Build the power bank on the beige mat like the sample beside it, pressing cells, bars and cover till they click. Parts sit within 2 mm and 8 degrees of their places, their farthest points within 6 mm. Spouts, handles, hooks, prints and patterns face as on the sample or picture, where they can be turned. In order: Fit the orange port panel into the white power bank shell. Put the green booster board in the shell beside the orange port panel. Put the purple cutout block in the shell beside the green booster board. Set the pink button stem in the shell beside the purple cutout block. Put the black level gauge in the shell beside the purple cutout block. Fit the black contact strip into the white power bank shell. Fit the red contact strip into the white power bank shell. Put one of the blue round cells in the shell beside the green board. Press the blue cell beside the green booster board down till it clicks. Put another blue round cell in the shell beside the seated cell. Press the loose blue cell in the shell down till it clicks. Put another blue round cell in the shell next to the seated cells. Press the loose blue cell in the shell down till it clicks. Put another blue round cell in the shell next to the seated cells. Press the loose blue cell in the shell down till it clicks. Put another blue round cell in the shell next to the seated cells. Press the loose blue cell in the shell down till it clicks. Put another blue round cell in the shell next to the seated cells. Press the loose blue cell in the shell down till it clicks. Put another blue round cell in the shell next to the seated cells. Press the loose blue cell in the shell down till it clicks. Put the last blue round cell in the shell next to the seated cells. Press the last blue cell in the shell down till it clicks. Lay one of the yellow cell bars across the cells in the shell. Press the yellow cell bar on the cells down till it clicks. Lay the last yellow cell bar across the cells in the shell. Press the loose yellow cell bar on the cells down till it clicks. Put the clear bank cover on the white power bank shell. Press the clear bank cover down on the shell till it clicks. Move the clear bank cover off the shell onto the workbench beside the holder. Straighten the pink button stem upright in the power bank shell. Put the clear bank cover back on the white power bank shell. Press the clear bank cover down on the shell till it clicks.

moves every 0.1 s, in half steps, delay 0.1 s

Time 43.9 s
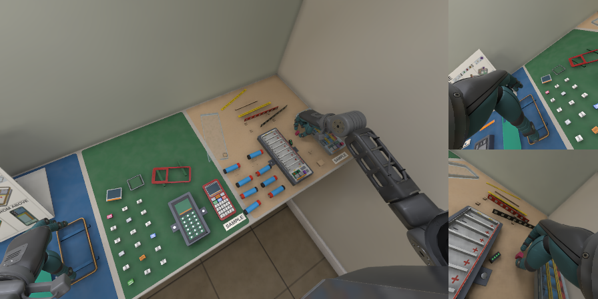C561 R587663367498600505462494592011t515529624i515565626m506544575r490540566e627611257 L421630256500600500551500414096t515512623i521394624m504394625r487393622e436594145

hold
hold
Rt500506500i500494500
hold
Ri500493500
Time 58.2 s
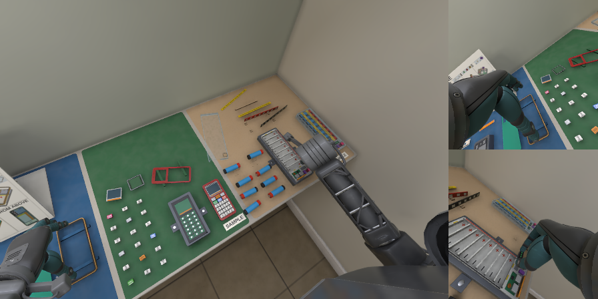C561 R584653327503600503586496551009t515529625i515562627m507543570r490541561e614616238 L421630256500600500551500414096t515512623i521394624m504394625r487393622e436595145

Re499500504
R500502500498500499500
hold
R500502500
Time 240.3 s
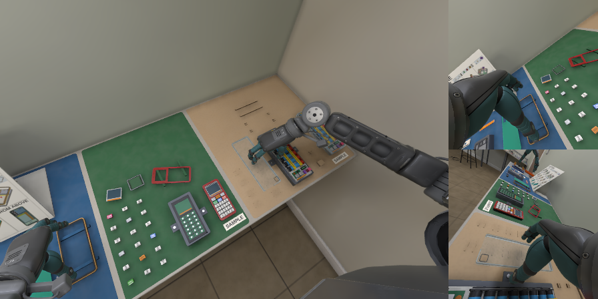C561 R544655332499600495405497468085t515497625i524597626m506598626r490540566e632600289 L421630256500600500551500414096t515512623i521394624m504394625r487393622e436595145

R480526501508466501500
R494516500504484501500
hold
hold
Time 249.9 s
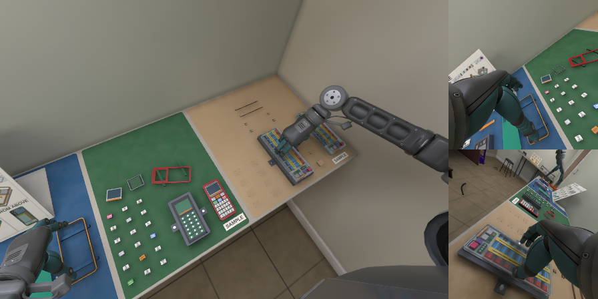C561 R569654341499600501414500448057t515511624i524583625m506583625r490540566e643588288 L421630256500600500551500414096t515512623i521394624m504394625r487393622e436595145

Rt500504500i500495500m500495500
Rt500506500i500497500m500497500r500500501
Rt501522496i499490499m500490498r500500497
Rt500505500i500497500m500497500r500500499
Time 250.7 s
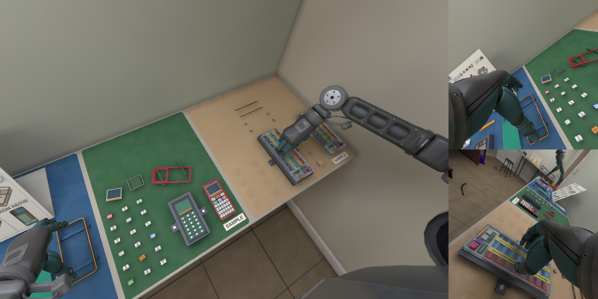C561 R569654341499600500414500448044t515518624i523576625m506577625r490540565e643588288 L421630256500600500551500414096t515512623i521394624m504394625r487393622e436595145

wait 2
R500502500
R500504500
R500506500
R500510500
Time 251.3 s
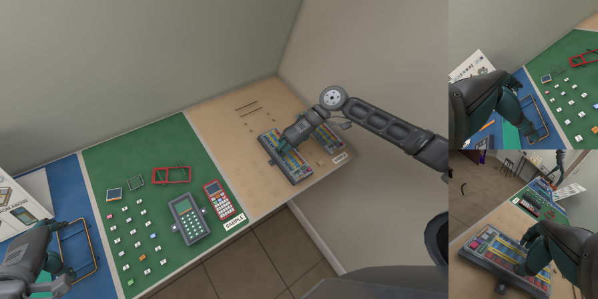C561 R569654341499600500415500448045t515517624i523577625m506577625r490540566e643589288 L421630256500600500551500414096t515512623i521394624m504394625r487393622e436595145

R500518500
R500528500
R501534498
R501532496501500498500t498499501
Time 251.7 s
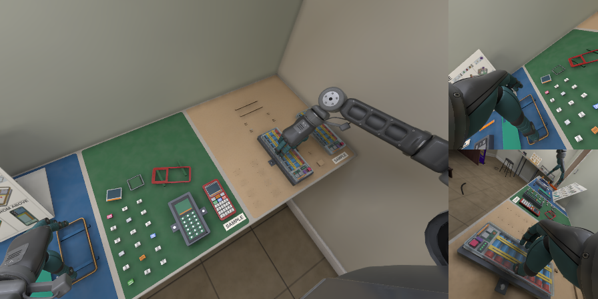C561 R569656341499600500415499448045t517517624i524578625m506577625r490540566e642589288 L421630256500600500551500414096t515512623i521394624m504394625r487393622e436594145

Rm500500501
R501532496t497498501
Rt496498501i499499501
R501526496
R502516494t495498501
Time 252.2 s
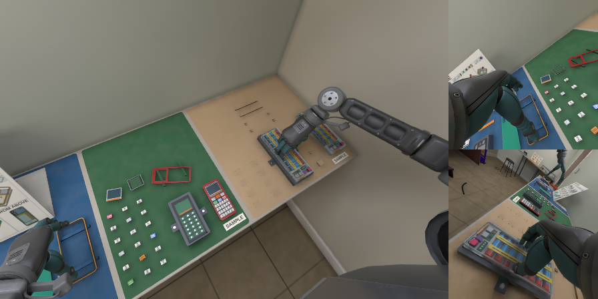C561 R569656341500600501415500448045t517517624i524578625m507577625r490540566e642589289 L421630256500600500551500414096t515512623i521394624m504394625r487393622e436595145

R501506496t494497501
R501498496i499500500
R501490498t495497500m500501501
R500480500
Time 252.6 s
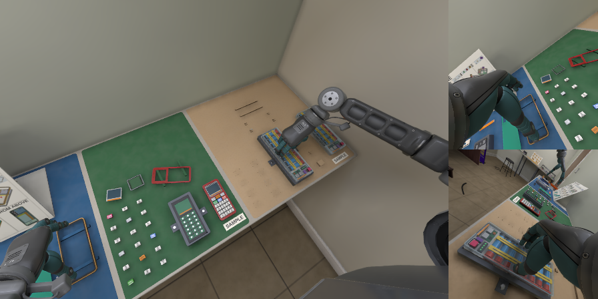C561 R569655341500600501415500448047t513515625i523577626m506577626r490540566e643589288 L421630256500600500551500414096t515512623i521394624m504394625r487393622e436595145

R499480502t502501499m500500499
Rt503502499i501500500
hold
hold
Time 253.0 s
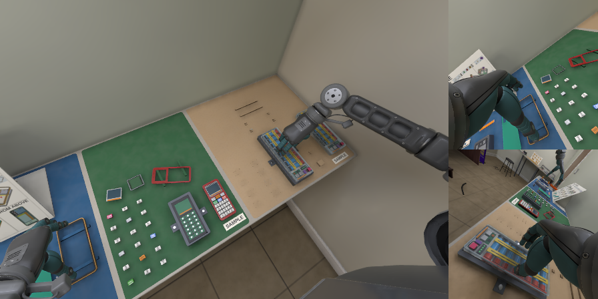C561 R569652341500600501415500448046t514516624i524577626m506577625r490540566e643588289 L421630256500600500551500414096t515512623i521394624m504394625r487393622e436595145

R501502498t501489500i500511500m500511500
R501502498500502500500t501481500i500519499m500519500
R500502500i500517499
R500504500t500490500i500509500m500509500
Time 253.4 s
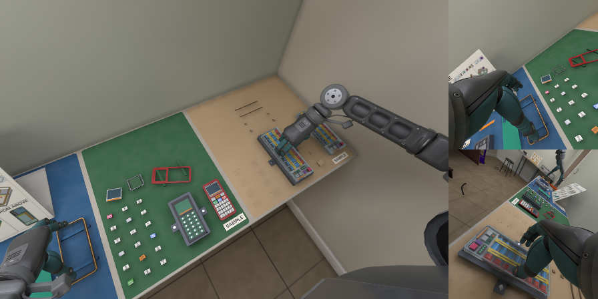C561 R569652341500600501414500449073t515503625i524591625m506591625r490540566e643588288 L421630256500600500551500414096t515512623i521394624m504394625r487393622e436595145

hold
hold
R502502501
R500504500
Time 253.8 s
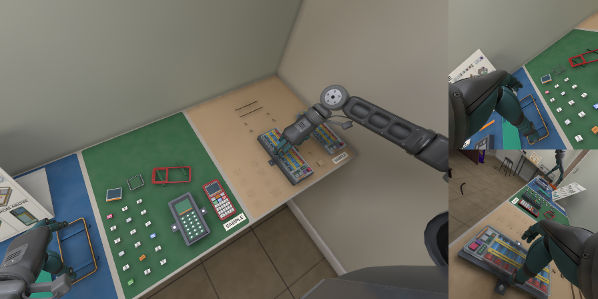C561 R569653341500600501414500449084t515497624i524596626m506596625r490540566e643588288 L421630256500600500551500414096t515512623i521394624m504394625r487393622e436595145

R500504500
hold
R500502500
R500502500
R500504500
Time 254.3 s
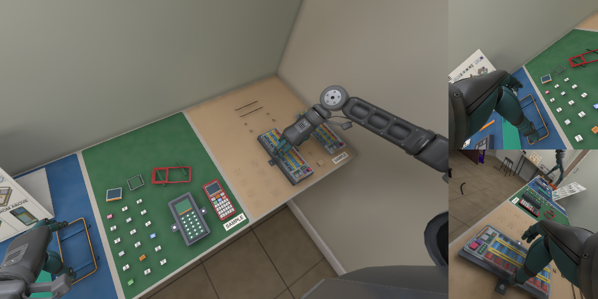C561 R569654341500600501414500449084t515497624i524596626m506596625r490540566e643588288 L421630256500600500551500414096t515512623i521394624m504394625r487393622e436595145

R500506500
R500510500
R500516500
R500518500
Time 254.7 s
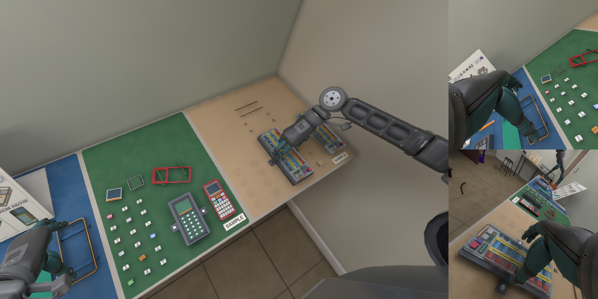C561 R569655341500600501414500449084t515497624i524596626m506596625r490540566e642589288 L421630256500600500551500414096t515512623i521394624m504394625r487393622e436595145

R500516500
R500512500
hold
R500502500
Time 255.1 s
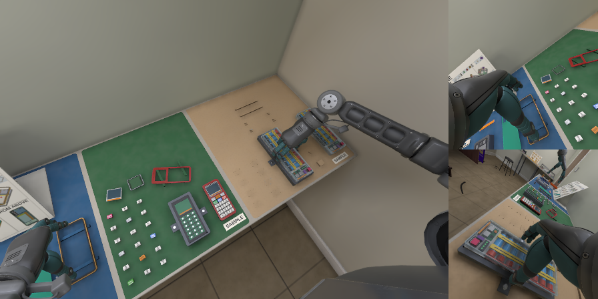C561 R569658341500600501414500449084t515497624i524596626m506596625r490540566e642590288 L421630256500600500551500414096t515512623i521394624m504394625r487393622e436595145

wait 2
Rt500505500i500496500m500495500
hold
Rm500495500
Rt500501500i500496500m500495500
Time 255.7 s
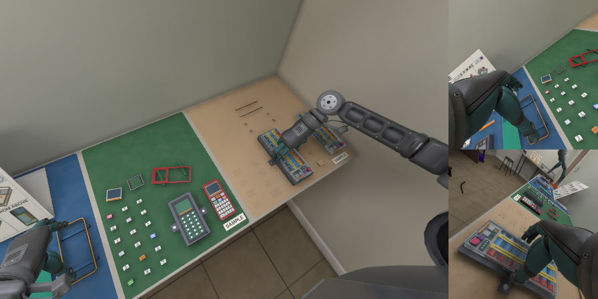C561 R569659341500600501414500449076t515501625i524593626m506592625r490540566e642590288 L421630256500600500551500414096t515512623i521394624m504394625r487393622e436595145

Rt500499500m500495500
Ri500496500m500500501
Rt500503500i500501500m500499500
Rt500505501i500501500r500500498
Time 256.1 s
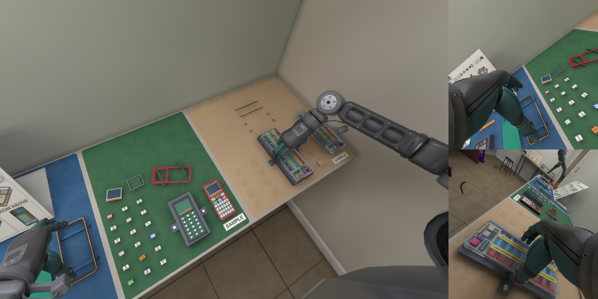C561 R569659341500600501414500449075t515500624i524590626m506590626r490540566e642590288 L421630256500600500551500414096t515512623i521394624m504394625r487393622e436595145

Rt500504500i499500500r500500497
Rm500498500
Ri500499500m500497500r500501498
Rr500501498
Rt500504500i500498500
hold
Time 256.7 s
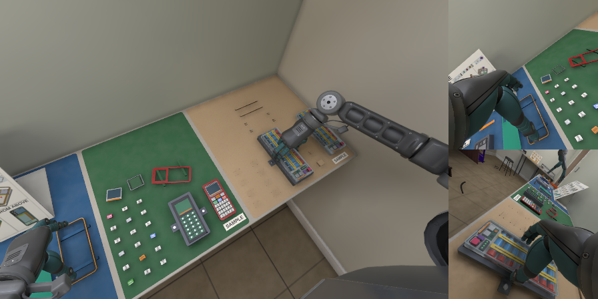C561 R569659341500600501414500449074t515502624i524590625m506590625r490541562e642590288 L421630256500600500551500414096t515512623i521394624m504394625r487393622e436595145

R500498500
R500496500
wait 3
Rt500502500i500499500m500498500
R500500500t500501500i500501500m500501500
Rt500498500i500502500m500502500
Rt500496500i500504500m500505500
R500498500t500492500i500508500m500508500r500500501
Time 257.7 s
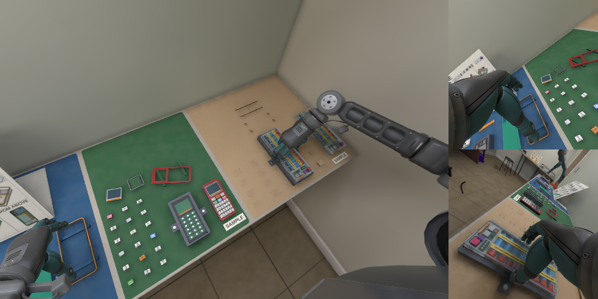C561 R569658341500600501414500449078t515500624i524593626m506593626r490541561e642590288 L421630256500600500551500414096t515512623i521394624m504394625r487393622e436595145

R500494500t500494500r500499503
R500484500
R500472500r500499503
R500450500
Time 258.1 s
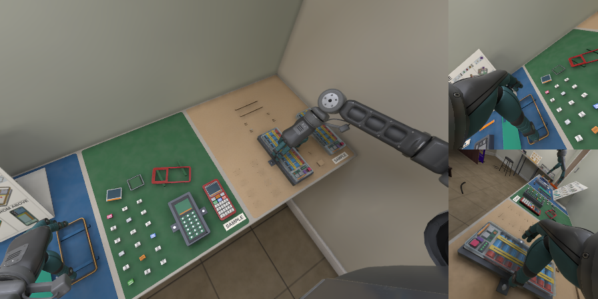C561 R569655341500600501414500449091t515494624i524599625m506599626r490540565e643589288 L421630256500600500551500414096t515512623i521394624m504394625r487393622e436595145

R500428500
R503412497r500500501
R505410491
R512434479
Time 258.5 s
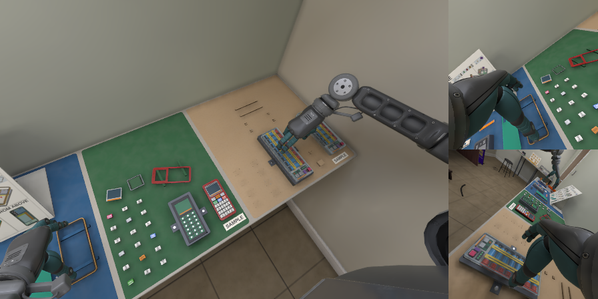C561 R570636339500600501414501449091t515493624i524599625m506599626r490540566e647581288 L421630256500600500551500414096t515512623i521394624m504394625r487393622e436595145

R518464468
R514488475
R505498491
hold
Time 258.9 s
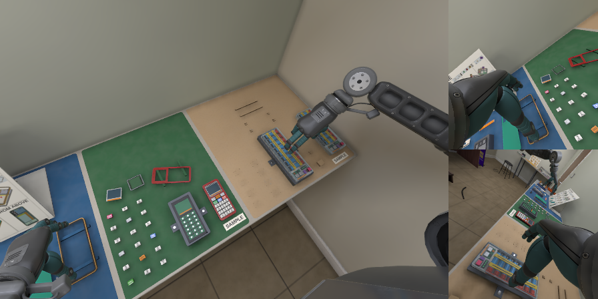C561 R572633335500600501414501449091t515493624i524599625m506599626r490540566e650580284 L421630256500600500551500414096t515512623i521394624m504394625r487393622e436595145

hold
hold
hold
hold
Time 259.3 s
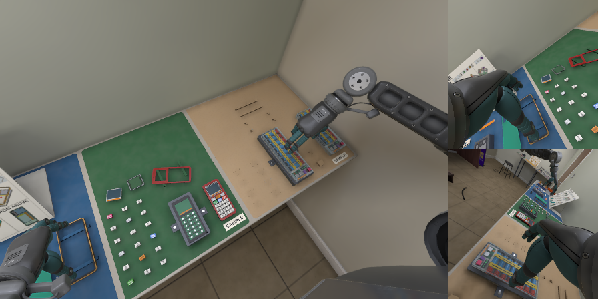C561 R572633335500600501414500449091t515493624i524599625m506599626r490540566e650580284 L421630256500600500551500414096t515512623i521394624m504394625r487393622e436595145

hold
hold
hold
hold
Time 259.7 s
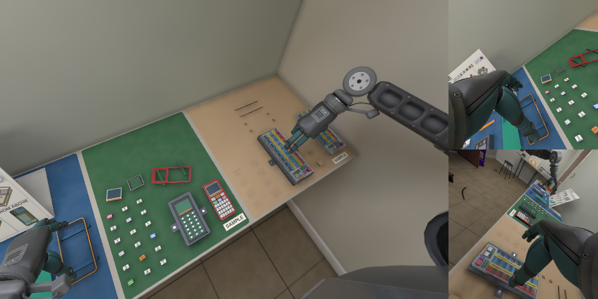C561 R572633335500600501414500449091t515493624i524599625m506599626r490540566e650580284 L421630256500600500551500414096t515512623i521394624m504394625r487393622e436595145

hold
hold
hold
hold
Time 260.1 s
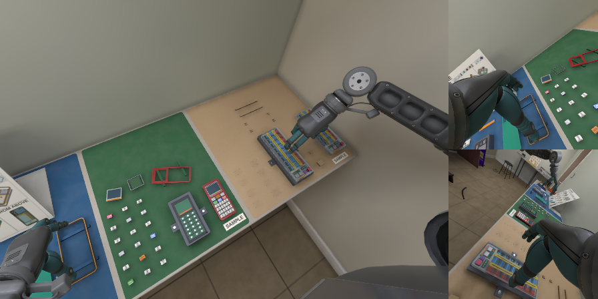C561 R572633335500600501414501449091t515493624i524599625m506599626r490540566e650580284 L421630256500600500551500414096t515512623i521394624m504394625r487393622e436595145

done
